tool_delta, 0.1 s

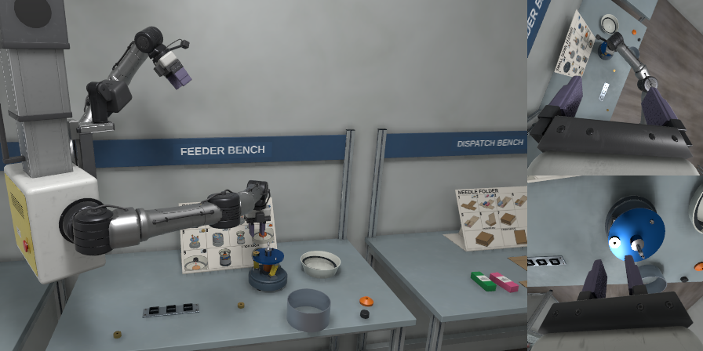R -16 692 1508, 0 100 0, 95 0 31, 31. L -282 118 1484, 59 80 9, 41 -20 -89, 94. Base. Camera 922, 0 29 96, 100 -2 0

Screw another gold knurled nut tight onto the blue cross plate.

R500500500 B499501499
